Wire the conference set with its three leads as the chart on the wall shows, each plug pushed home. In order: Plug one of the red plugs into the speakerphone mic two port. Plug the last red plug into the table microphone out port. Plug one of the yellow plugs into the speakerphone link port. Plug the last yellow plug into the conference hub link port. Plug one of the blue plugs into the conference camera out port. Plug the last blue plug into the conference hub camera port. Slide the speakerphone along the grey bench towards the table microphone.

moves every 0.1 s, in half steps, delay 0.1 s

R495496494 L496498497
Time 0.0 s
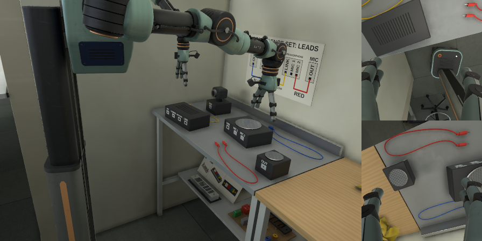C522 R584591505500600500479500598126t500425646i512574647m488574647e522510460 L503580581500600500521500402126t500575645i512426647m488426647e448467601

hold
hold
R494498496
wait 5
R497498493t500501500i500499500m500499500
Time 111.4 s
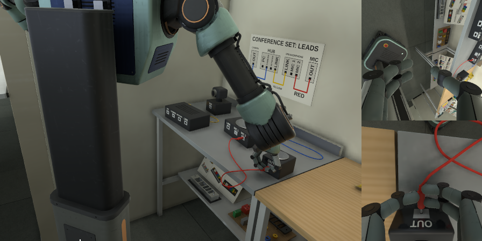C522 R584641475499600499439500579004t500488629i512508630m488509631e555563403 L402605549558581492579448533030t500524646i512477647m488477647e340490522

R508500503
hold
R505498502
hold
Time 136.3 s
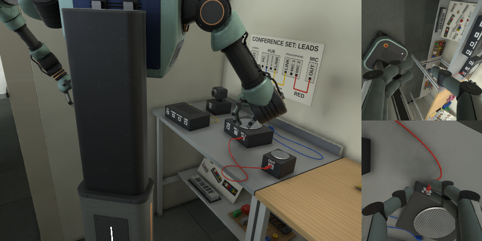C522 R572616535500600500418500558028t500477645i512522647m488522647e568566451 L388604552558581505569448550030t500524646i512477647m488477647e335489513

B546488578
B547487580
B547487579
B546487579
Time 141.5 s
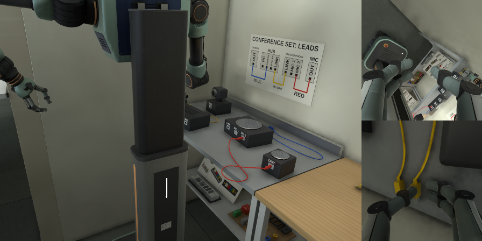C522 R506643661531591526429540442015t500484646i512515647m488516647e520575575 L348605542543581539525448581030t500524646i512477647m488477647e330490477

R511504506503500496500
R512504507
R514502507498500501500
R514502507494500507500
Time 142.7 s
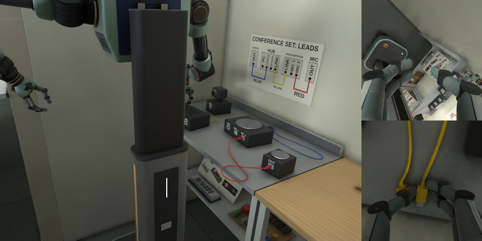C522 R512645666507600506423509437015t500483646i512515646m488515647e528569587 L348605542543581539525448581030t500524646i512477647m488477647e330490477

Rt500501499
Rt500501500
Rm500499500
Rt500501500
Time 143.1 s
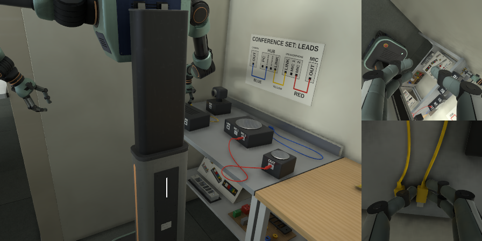C522 R512645666501600501422502437015t500484645i512515646m488516647e529566591 L348605542543581539525448581030t500524646i512477647m488477647e330490477

Ri500496500
Rt500500499i500495500
hold
Rt500504499i500498499m500497499
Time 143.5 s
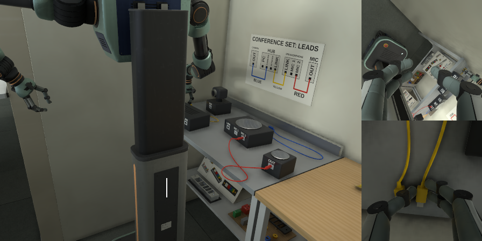C522 R512645666502600501422502437014t500483645i512513647m488515647e529566591 L348605542543581539525448581030t500524646i512477647m488477647e330490477

R502502499t500514495i500492496m500490496
Rt500522490i500486493m500483493
Rt500523488i500483492m500482492
hold
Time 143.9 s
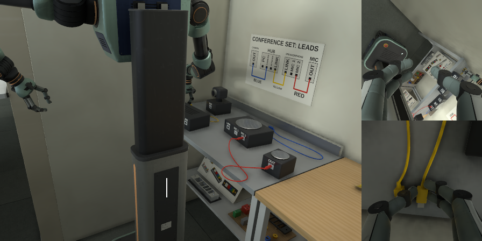C522 R512645666502600501422502437010t500486644i512511646m488514646e529566591 L348605542543581539525448581030t500524646i512477647m488477647e330490477

hold
R502484499
R502466499
R504442498
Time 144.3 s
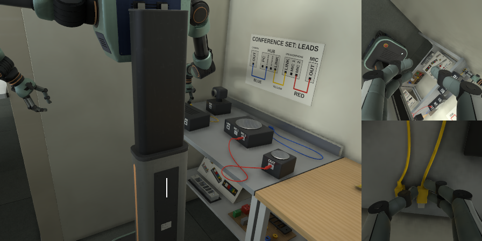C522 R512643666502600501422502437009t500487644i512511646m488514646e530566590 L348605542543581539525448581030t500524646i512477647m488477647e330490477

R501424497
R501408497
R498404492501498502500
R494416472499490503500
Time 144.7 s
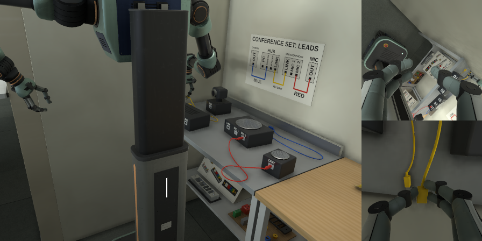C522 R512626666502600502423502437009t500487644i512511646m488514646e536565589 L348605542543581539525448581030t500524646i512477647m488477647e330490477

R485434450499484503500
R480448434498480501500
R480454430496478502500
R483464441496480502500
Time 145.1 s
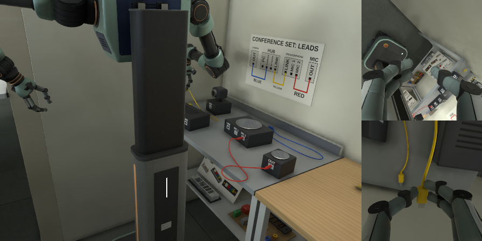C522 R508613655501600502431502428009t500487644i512511646m488514646e545563585 L348605542543581539525448581030t500524646i512477647m488477647e330490477

R489478459498486501500
R496490478
hold
R502498499498500501500
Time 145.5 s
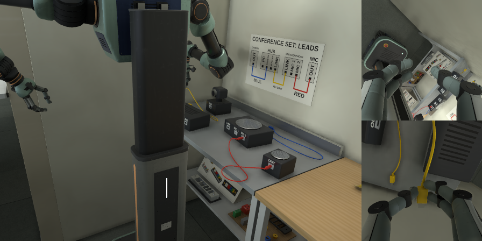C522 R506608647500600501437501422009t500487644i512511646m488514646e550562582 L348605542543581539525448581030t500524646i512477647m488477647e330490477

hold
B499500499
B494502491
B484505476
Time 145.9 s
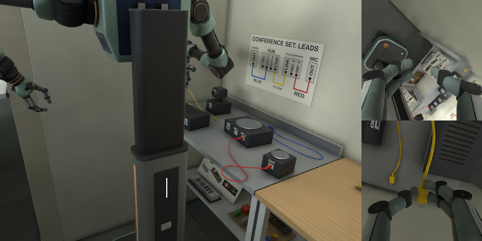C522 R507608647500600500437500422009t500487644i512511646m488514646e550562582 L348605542543581539525448581030t500524646i512477647m488477647e330490477

B473508459
B464511445
B459514436
R503496492 B458514435
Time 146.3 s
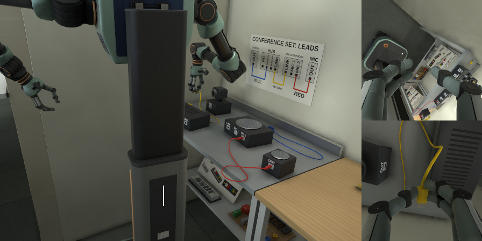C522 R528609628500600500427500432009t500487644i512511646m488514646e561562561 L357605546548581532536448577030t500524646i512477647m488477647e330490482

B459513437
B465512445
B473509456
B482506472
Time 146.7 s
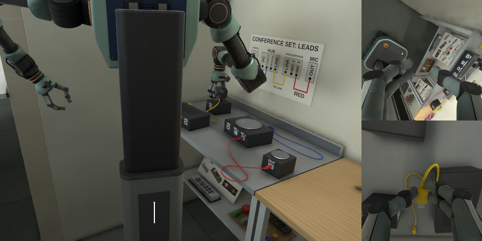C522 R552608597500600501416500446009t500487644i512511646m488514646e572562526 L369604547553581524549448569030t500524646i512477647m488477647e331489491

B493502488
hold
hold
hold
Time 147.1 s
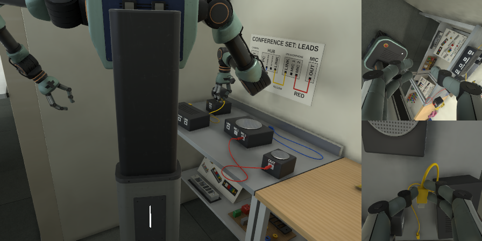C522 R556608592500600500414500449009t500487644i512511646m488514646e574563515 L371604548554581522552448568030t500524646i512477647m488477647e332489494

hold
hold
hold
hold
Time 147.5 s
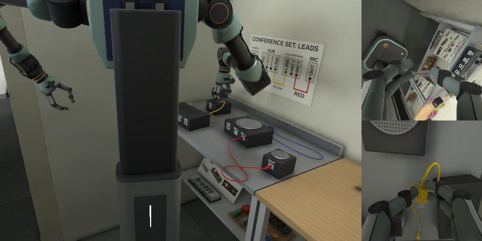C522 R556608592500600500414500449009t500487644i512511646m488514646e575562516 L371605548554581522552448568030t500524646i512477647m488477647e332490493

hold
R502500499500504500500
R501504488500518500500
R502508477502536499500
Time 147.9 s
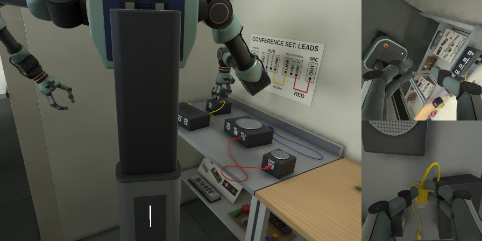C522 R556609592500600500413500451009t500487644i512511646m488514646e575562516 L371605548554581522552448568030t500524646i512477647m488477647e332490493

R502510466502556499500
R500512458502570499500
R499514456502574499500
R497514455502576499500
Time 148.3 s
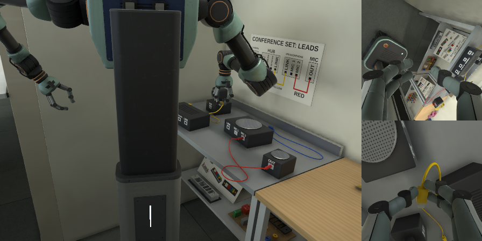C522 R556611585501600501400501492009t500487644i512511646m488514646e578561510 L371605548554581522552448568030t500524646i512477647m488477647e332490493

R492512455500574500500
R491512453501576502500
R490510451501574502500
R490514450499574503500
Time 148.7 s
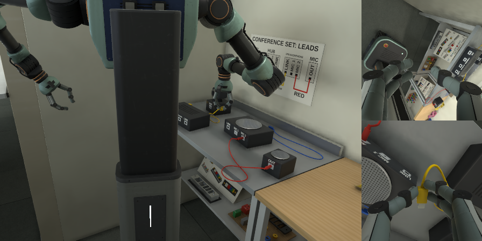C522 R554615575502600501411501546009t500487644i512511646m488514646e583559502 L371605548554581522552448568030t500524646i512477647m488477647e332490493

R489532454502572504500
R488556461504566505500
R491578471506546504500
R495586485505520502500
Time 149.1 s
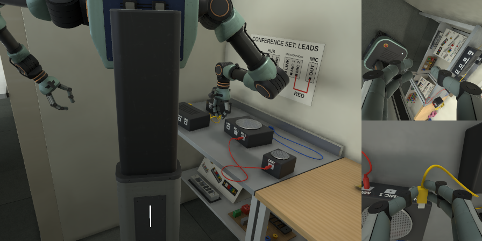C522 R552624566500600503445498583009t500487644i512511646m488514646e583558493 L371605548554581522552448568030t500524646i512477647m488477647e332490493

R498572490504506498500
R498546492
R499520494502498499500
hold
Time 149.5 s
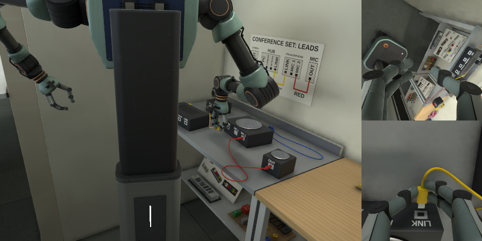C522 R551637565501600505449496586009t500487644i512511646m488514646e573566487 L371605548554581522552448568030t500524646i512477647m488477647e332490493

hold
hold
R514498507500500504500
R526498512501500511500
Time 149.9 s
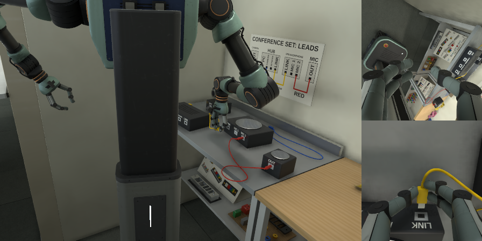C522 R551637565500600505449496586009t500487644i512511646m488514646e573566486 L371605548554581522552448568030t500524646i512477647m488477647e332490493

R526496512500502509500
R519498507
R513498505501500502500
R510498502
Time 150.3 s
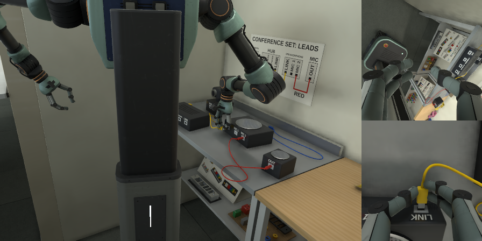C522 R556637567495600505450494586009t500487644i512511646m488514646e579562489 L371605548554581522552448568030t500524646i512477647m488477647e332490493

R510498502
R510498502
hold
hold
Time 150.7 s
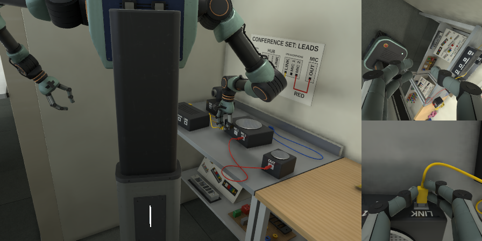C522 R557637568495600505449493586009t500487644i512511646m488514646e581560490 L371605548554581522552448568030t500524646i512477647m488477647e332490493

hold
R507498501
R511498504
R512500503502498499500
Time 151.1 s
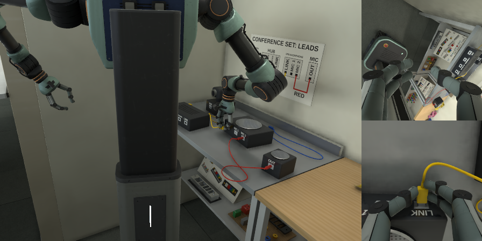C522 R558637568495600505449493586009t500487644i512511646m488514646e581560490 L371605548554581522552448568030t500524646i512477647m488477647e332490493

R514500502512498503500
R513500500521500508500
R513500499519500507500
R512500501505500502500
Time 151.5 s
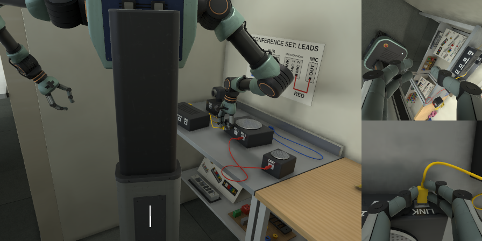C522 R559637568491599514449483585009t500487644i512511646m488515646e585556488 L371605548554581522552448568030t500524646i512477647m488477647e332490493

R511500506482500491500
R510500511462500480500
R506498508464500484500
R509498505
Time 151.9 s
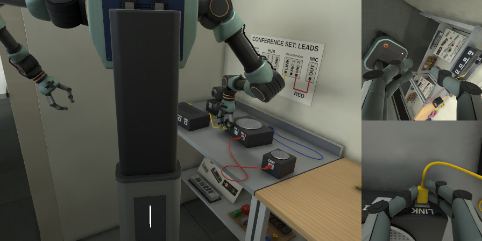C522 R559637569498600498449500586009t500487644i512511645m488514646e580561493 L371605548554581522552448568030t500524646i512477647m488477647e332489493

R512500501502500499500
R514500498519500507500
R514500496520500506500
R513500499510500502500
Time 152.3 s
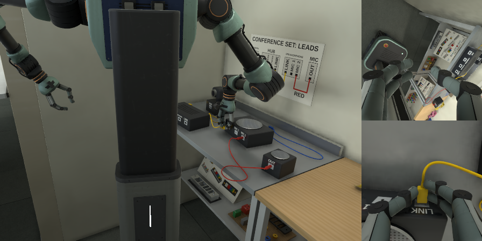C522 R560637569496600502449496586009t500487644i512511645m488515646e580561493 L371605548554581522552448568030t500524646i512477647m488477647e332490493

hold
hold
hold
R508500498
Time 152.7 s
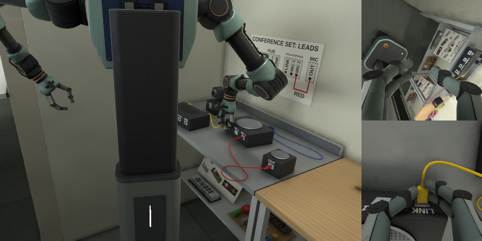C522 R560637569495600505449494586009t500487644i512511645m488515646e582559492 L371605548554581522552448568030t500524646i512477647m488477647e332489493

R507500501502508499500
R507500501503512501500
R510502498513506505500
R512502497524498509500
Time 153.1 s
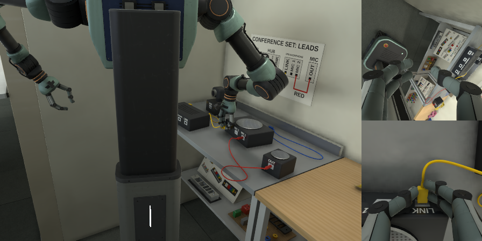C522 R560637569494600507453491588009t500487644i512511645m488515646e582559491 L371605548554581522552448568030t500524646i512477647m488477647e332490493

R514500496521494508500
R513500499507496501500
R511500506482504491500
R507500510461512483500
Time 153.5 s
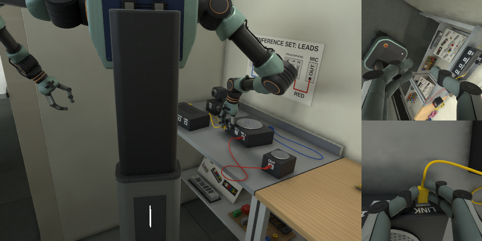C522 R560637569491598515452482586009t500488643i512511646m488516647e588553488 L371604547554581522552448568030t500524646i512477647m488477647e332490493

R505498511457514483500
R505498506473510489500
R510500502496504495500
R514502496517496503500
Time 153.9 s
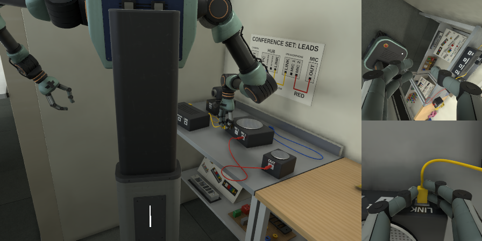C522 R560637570500600493458507591009t500486644i512510645m488515646e576565497 L371605548554581521552448568030t500524646i512477647m488477647e332489494

R514502493526492508500
R514500496516494506500
R511500499
hold
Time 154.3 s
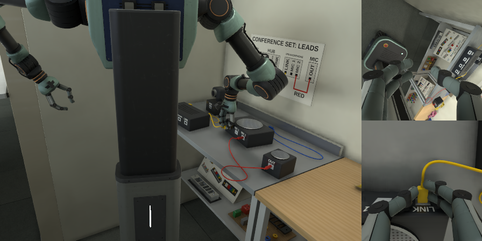C522 R561637570495600505454493589009t500487644i512510645m488515646e582559492 L371604547554581522552448568030t500524646i512477647m488477647e332490493

hold
hold
R509500500502504499500
R509500500504506500500
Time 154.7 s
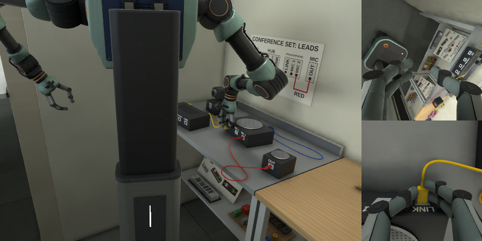C522 R561637570495600505455493589009t500487644i512510645m488515646e582559492 L371605548554581522552448568030t500524646i512477647m488477647e332490493

R510502498515500504500
R513502494526494508500
R513500494519492507500
R512500497504496500500
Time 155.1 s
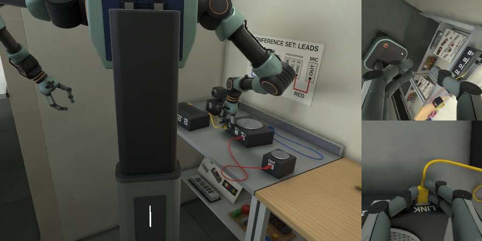C522 R561637570491598517455481587009t500488643i512511645m488516647e587554489 L371605548554581522552448568030t500524646i512477647m488477647e332490493

R509502505481504491500
R507500510461512483500
R505500511458514482500
R508500507474510488500
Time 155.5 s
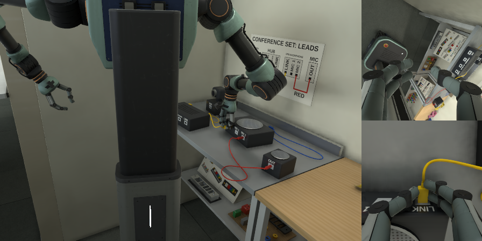C522 R561637570497600500458499591009t500487644i512511645m488515647e581560493 L371605548554581522552448568030t500524646i512477647m488477647e332489493

R510500502494506496500
R514502496515496504500
R514502493526490508500
R513500494518494505500
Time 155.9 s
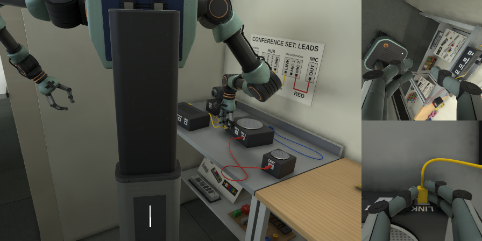C522 R561637571497600500458499591009t500487644i512510645m488515646e579562496 L371605548554581522552448568030t500524646i512477647m488477647e332490493

hold
hold
hold
R506502499t500519490i500485493m500481492
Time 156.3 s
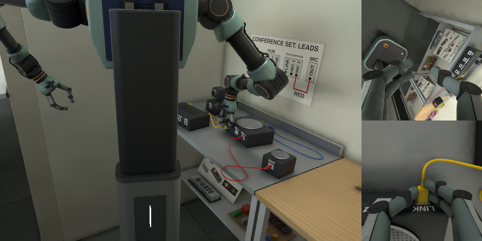C522 R561637570495600505457493590009t500487644i512510645m488515647e583559492 L371605548554581522552448568030t500524646i512477647m488477647e332489493

R503502496t500511495i500493497m500489495
Rt500497500i500505500m500501499
R503500496t500489502i500512501m500507500
Rt500488502i500513501m500507500
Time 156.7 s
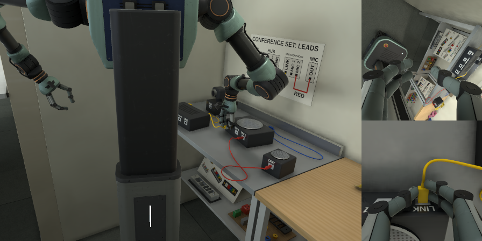C522 R561637570495600505457493590012t500486644i512513645m488517646e582559492 L371605548554581522552448568030t500524646i512477647m488477647e332490493

Ri500512502m500506500
Rt500496500i500506501m500503500
Rt500499500i500501500m500501500
Ri500499500
Ri500498500m500499500
R499500498t500501500
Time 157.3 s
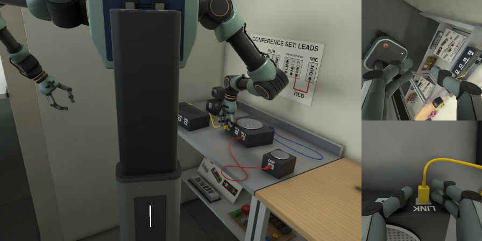C522 R561637570496600505457493590032t500475645i512524647m488524647e582559492 L371605548554581522552448568030t500524646i512477647m488477647e332490493

hold
hold
R499498498
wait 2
R498480496t500502500i500498500m500499500
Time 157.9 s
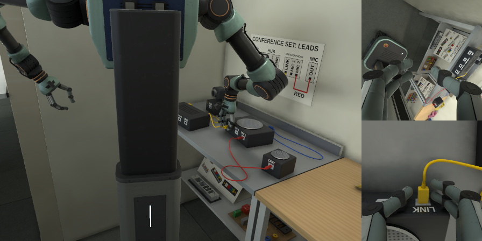C522 R561637570496600505457493590030t500476645i512523647m488523646e582559492 L371605548554581522552448568030t500524646i512477647m488477647e332490493

R495458498500496500500t500505499i500496499m500496499
R481440502498480496500t500501500i500499500m500499500
R468432508497464495500t500499500
R460436514496450495500
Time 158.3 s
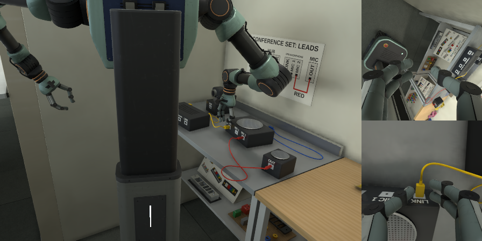C522 R558628571497600504448495585025t500479645i512521646m488521646e585556493 L371604548554581522552448568030t500524646i512477647m488477647e332490493

R460444519495444494500i500501500
R469460514496456495500
R480472509496470497500m500501500
R493486503497484499500
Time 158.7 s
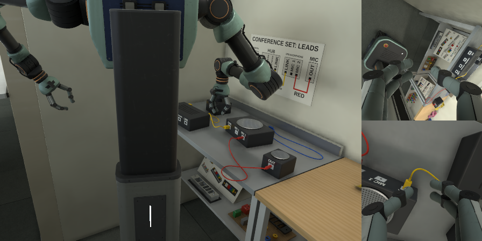C522 R550617574500600501422499563027t500477645i512522647m488521646e580561499 L371605548554581522552448568030t500524646i512477647m488477647e332490493

R499494498
hold
hold
hold
